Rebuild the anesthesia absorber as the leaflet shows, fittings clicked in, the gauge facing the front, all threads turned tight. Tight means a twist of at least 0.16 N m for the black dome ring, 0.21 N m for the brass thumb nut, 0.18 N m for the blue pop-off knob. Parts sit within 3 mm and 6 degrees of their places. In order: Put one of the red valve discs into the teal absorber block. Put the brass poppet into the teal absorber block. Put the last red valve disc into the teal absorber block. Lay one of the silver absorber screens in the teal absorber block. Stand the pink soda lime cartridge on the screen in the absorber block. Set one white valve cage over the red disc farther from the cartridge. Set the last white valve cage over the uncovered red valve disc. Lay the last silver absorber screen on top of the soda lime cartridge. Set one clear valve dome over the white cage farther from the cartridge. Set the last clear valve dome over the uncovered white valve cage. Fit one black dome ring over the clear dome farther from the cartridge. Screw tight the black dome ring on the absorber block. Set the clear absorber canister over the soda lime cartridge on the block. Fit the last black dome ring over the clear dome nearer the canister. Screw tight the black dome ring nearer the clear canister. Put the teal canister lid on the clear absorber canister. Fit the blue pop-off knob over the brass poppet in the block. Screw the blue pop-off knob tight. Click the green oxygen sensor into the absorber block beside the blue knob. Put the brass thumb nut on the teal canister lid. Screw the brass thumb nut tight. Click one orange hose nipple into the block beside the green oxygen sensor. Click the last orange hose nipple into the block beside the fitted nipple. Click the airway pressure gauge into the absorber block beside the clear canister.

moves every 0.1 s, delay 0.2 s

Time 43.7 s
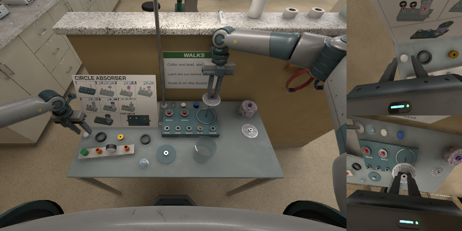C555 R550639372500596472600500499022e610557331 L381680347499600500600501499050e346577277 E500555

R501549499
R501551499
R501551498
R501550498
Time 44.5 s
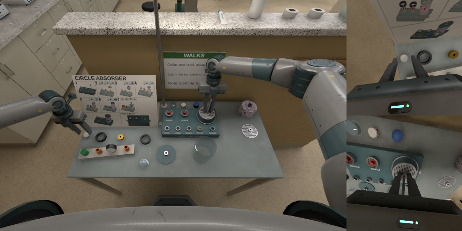C555 R550669372499596472600500499022e605575331 L381680347499600500600501499050e346578277 E500555

hold
hold
hold
R501500499500501500513
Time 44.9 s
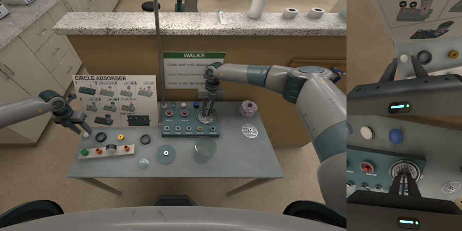C555 R550677372499596472600500499022e603579331 L381680347499600500600501499050e346578277 E500555

hold
R501499499500502500500
R500497499
R501486499
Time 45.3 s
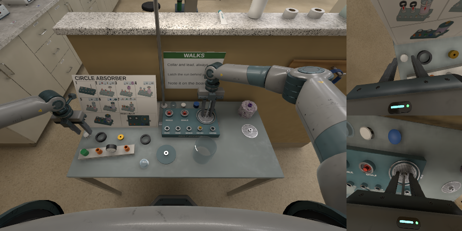C555 R550677372499596472600500498035e603579331 L381680347499600500600501499050e346578277 E500555

R501474499
R501463499
R500458499e507475503
R501457498
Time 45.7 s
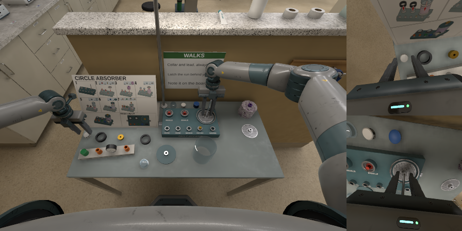C555 R550672372499596472600500497035e604577331 L381680347499600500600501499050e346578277 E500555

R501455499
R501455498
R501455498
R501455499
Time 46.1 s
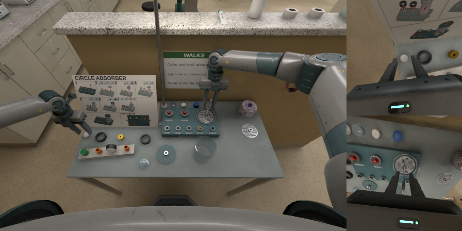C555 R550658372499596473600500497035e607569331 L381680347499600500600501499050e346577277 E500555

R501456500501501500500
R501460501502503500500
R505466503505504500500
R519477506506505500500
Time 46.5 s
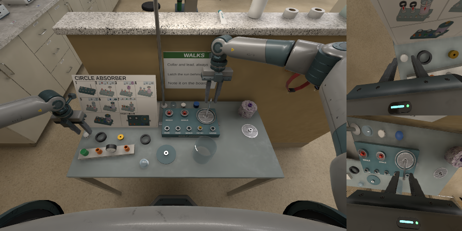C555 R550644372499596473600500497035e610561331 L381680347499600500600501499050e346577277 E500555

R536487510507506500500
R553495513506506500500e530493483
R564499514505505499500 Le501499504
R569502515505505499500
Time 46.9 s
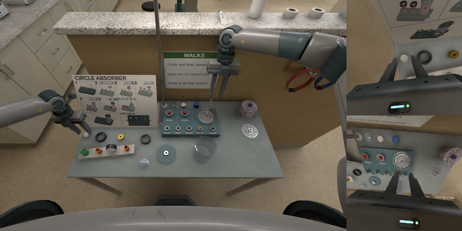C555 R557637375498598480600500491035e616556329 L381680347499600500600501499050e346577277 E500555

R570507514505504499500
R569515513506505499500
R568522511506505499500
R565530510506505499500
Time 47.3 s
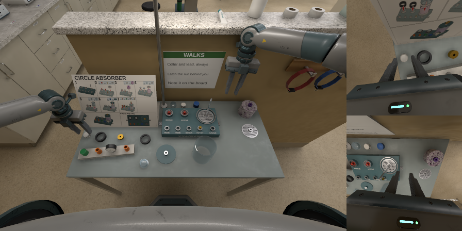C555 R578638380497599485599500486035e626554322 L381679347499600500600501499050e346577277 E500555

R562536510507505498500
R558542509507506498500
R554545507507506498510
R547543505507505498500
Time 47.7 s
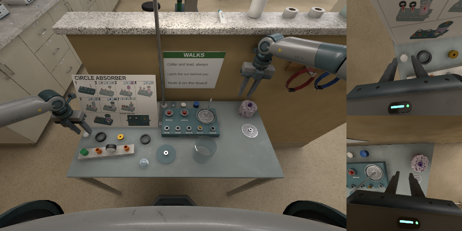C555 R599648384498600492598500480035e634559314 L381679347499600500600501499050e346577277 E500555

R539538504506504498500
R526525503504503499500
hold
hold
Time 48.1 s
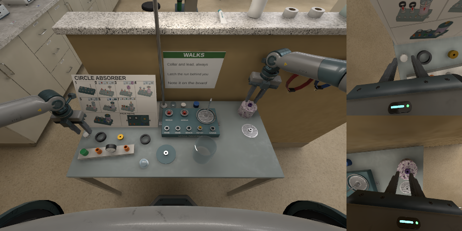C555 R613662386499600499597500475040e638565310 L381679347499600500600501499050e346577277 E500555

hold
hold
hold
hold
R500510499501500500487
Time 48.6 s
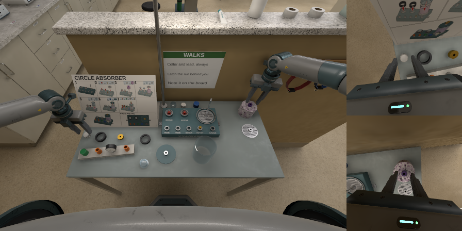C555 R616664386500600500596500473045e639567309 L381679347499600500600501499050e346577277 E500555

R500519498
R499520498
R500513499500500500500
R500506499
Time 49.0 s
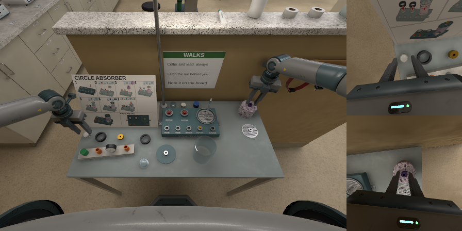C555 R615667386500600500596500473032e638568309 L381679347499600500600501499050e346577277 E500555

hold
hold
R500499499500500500488
hold
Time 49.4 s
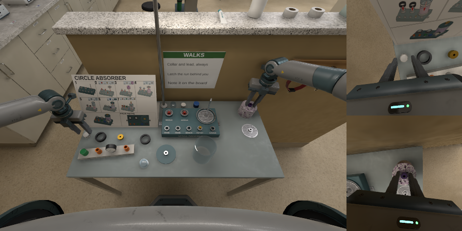C555 R615670386500600500596500474032e637570309 L381679347499600500600501499050e346577277 E500555

R499498499
R496490499
R490478500500498500500
R480463502500496500500e498480506
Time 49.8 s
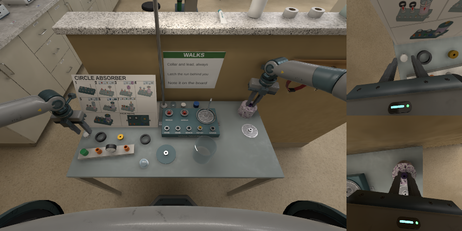C555 R615670386500600500596500473021e637570310 L381679347499600500600501499050e346577277 E500555

R469452503501494500500
R461444503500492500500
R457441504500492500500
R456441504500491500500
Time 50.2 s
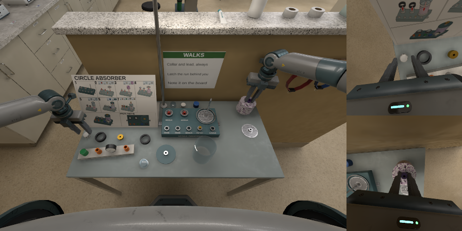C555 R608659387500600500597500478021e637565310 L381679347499600500600501499050e346577277 E500555

R455441504500491500500
R455442502500492500500
R454442501500493500500
R451445497500494500500
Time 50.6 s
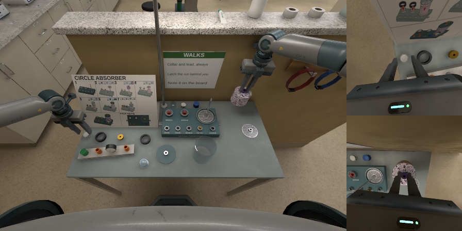C555 R594641388500600500599500487021e635557314 L381679347499600500600501499050e346577277 E500555

R449448492e480473516
R447456483500500500500
R446465474500504500500
R444478466
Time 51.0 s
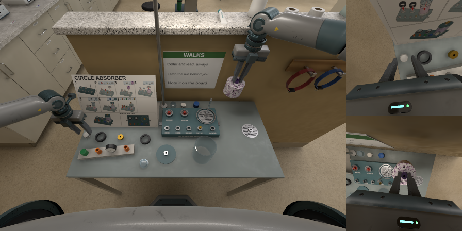C555 R579624388500600500600500493021e630549318 L381679347499600500600501499050e346576277 E500555

R443489463500501501500
R447499465499495501500
R455504471499491501500
R470504481499491501500
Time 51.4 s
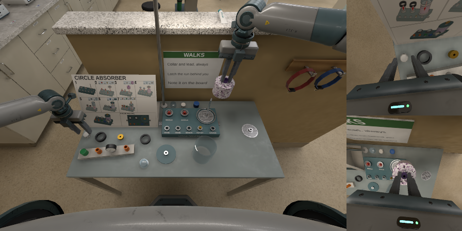C555 R560617378500600501600500491021e626543322 L381679347499600500600501499050e346576277 E500555

R484502489
hold
hold
hold
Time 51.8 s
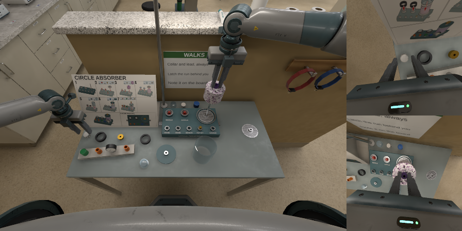C555 R551619372500600500600500499021e622544325 L381679347499600500600501499050e346576277 E500555

R501498499
R501501499 L501505499500500500491
R501506499 L500515497
R501512499 L501520497
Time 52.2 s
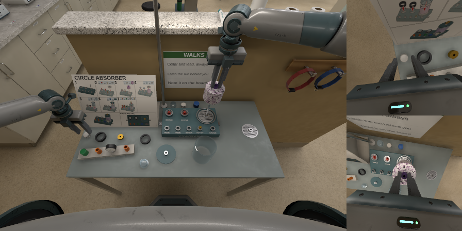C555 R550619372500600500600500499021e621544325 L381679347499600500600501499050e346576277 E500555

R501519499 L500517497
R501528499 L501509499
R501538498e496518504
R501546498 L501500499500500500489
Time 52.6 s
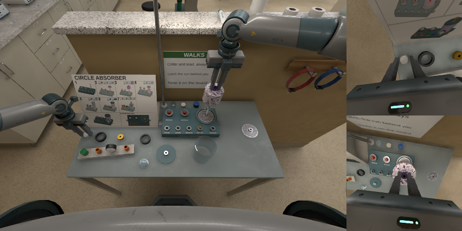C555 R550623372500600500600500499021e621546325 L381685346500600500600500499041e347579278 E500555

R501551498
R501552499 L501499499
R501552499
R501546499
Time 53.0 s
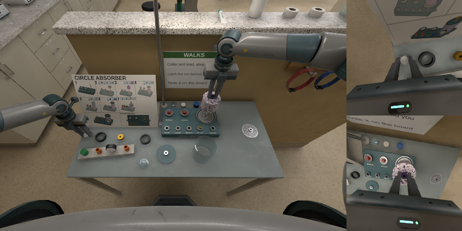C555 R550639372500600500600500499021e620553326 L381686346500600500600500500031e347579278 E500555

R501537498
R500524498
hold
hold
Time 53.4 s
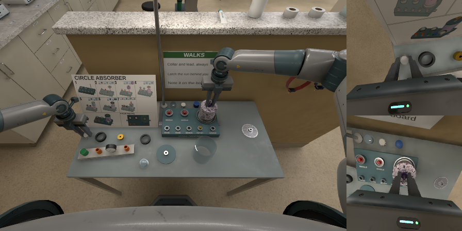C555 R550654372500600499600500499021e619562326 L381686346500600500600500500031e347579278 E500555

R501500499
hold
hold
R501500499500501500514 L505490498
L512481498
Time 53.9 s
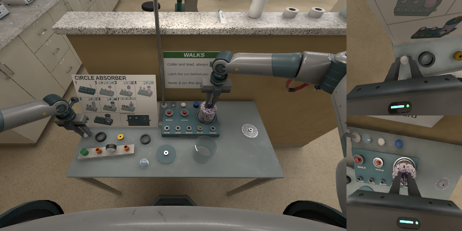C555 R550655372500600500600500499021e618564326 L381686347500600500600500499031e347579278 E500555

R501500499500502500500 L525469497
R501497499 L538462496
R501487498 L548456495
R501475499 L553455494
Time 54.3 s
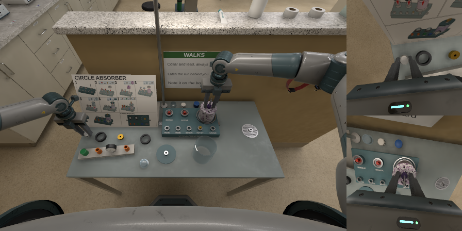C555 R550656372500600500600500498035e618564326 L384681346500600500600500499031e347578278 E500555

R501464499 L557458495
R501459499 L560462497
R502457499e503475500 L563468501
R505460498 L566474503
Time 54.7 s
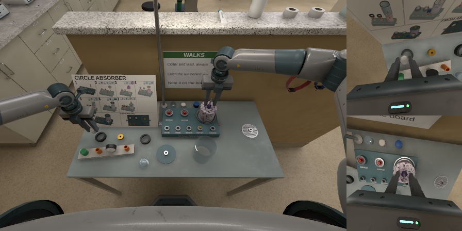C555 R550650372500600500600500497035e619561326 L400668345499600501600501500031e348576282 E500555

R515471496 L568480506
R528486493 L569486508
R545500489 L570490510e542511550
R557509486 L570494512e546512549
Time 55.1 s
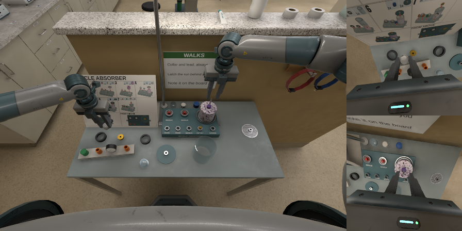C555 R552638372500600500600500497035e621554325 L421659346499600500600501500031e355579293 E500555

R564515483500499500500 L570497512
R566519483 L570498512
R564525482 L570499513
R561531482 L569499514
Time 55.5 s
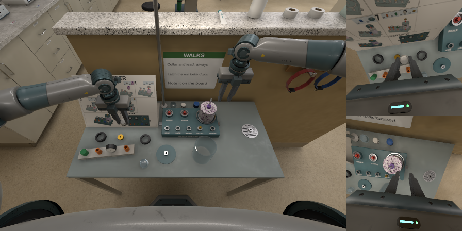C555 R567639368500600500600500498035e633554316 L443657349499600500600501500031e369583309 E500555

R557537482 L568501515
R554542482500500500508e523514470 L567502518
R550546483 L565506522
R545550483 L562510528
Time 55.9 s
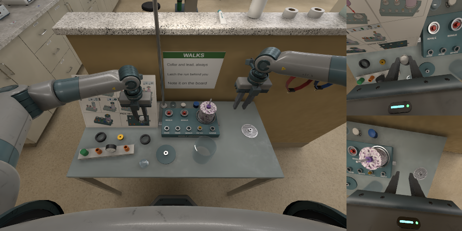C555 R587649363499600500600501498035e644558304 L465657354499600500600501500031e387587322 E500555

R541553483501499499500 L556516534
R538554483 L548520540
R533550484 L536522541
R527543487 L524521538
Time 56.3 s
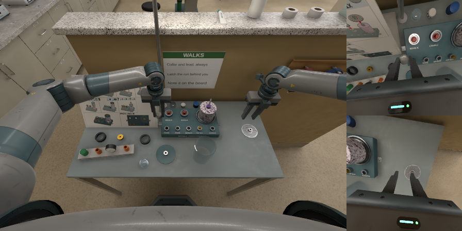C555 R602664358499600500600501499043e650563295 L485660363499600500600501500031e407589331 E500555

R517528491 L513515526
R508514495 L504508514
hold
hold
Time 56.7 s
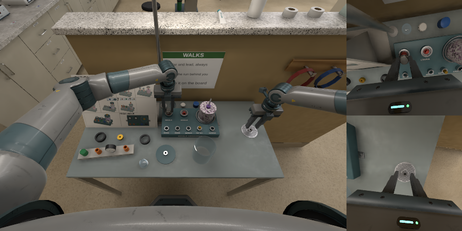C555 R612680353500600500600500499043e651569291 L495667375499600499600501500031e421591334 E500555

hold
hold
hold
hold
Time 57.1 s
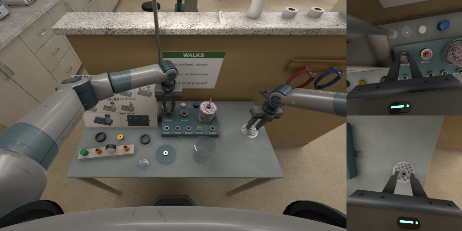C555 R613681353500600500600500499043e651570290 L496668376499600500600501500031e422591334 E500555

R497498499 L498499499
L497499499
hold
hold
hold
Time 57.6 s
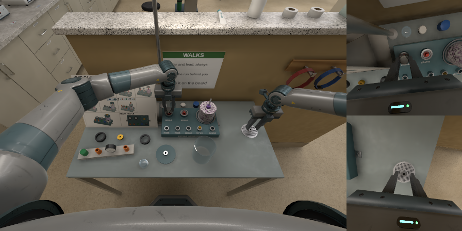C555 R612681353500600500600500499043e651570291 L496668376499600500600501500031e422591334 E500555

L499504499507500500500
L499508500514500500500
L499510499516500500500
L499508498513500500500
L500505497
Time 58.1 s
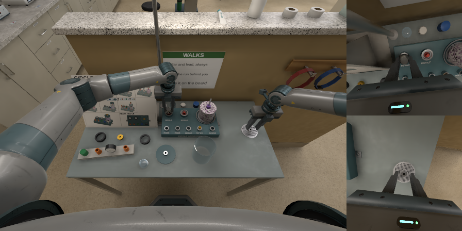C555 R612681353500600500600500499043e651570290 L495669376499600506600501500031e420592333 E500555

R499499500 L500503496502500500500
L499503497494500500500
L499503498488500500500
L499503500486500499500
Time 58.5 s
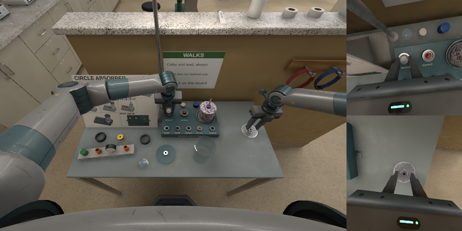C555 R612681353500600500600500499043e651570291 L496671376499599517600501500031e418594332 E500555

L500503500487500499500
hold
hold
L499500499
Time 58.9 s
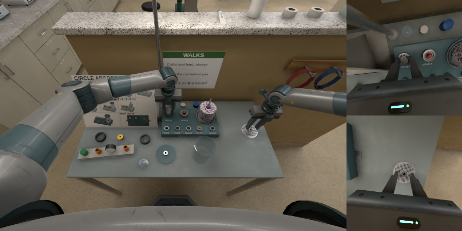C555 R612681353500600500600500499043e651570291 L495673376499600504600501500032e421593333 E500555

hold
hold
L499500499500501500513
hold
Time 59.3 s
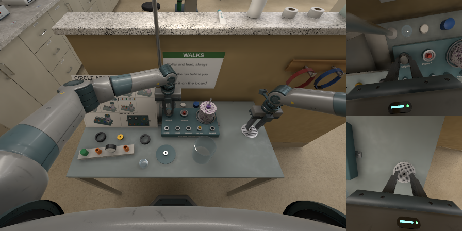C555 R612681353500600500600500499043e651570291 L495673376500600500600500500031e423593333 E500555

L499499499500502500500
L500497499
L501488500
L503479501501501500500
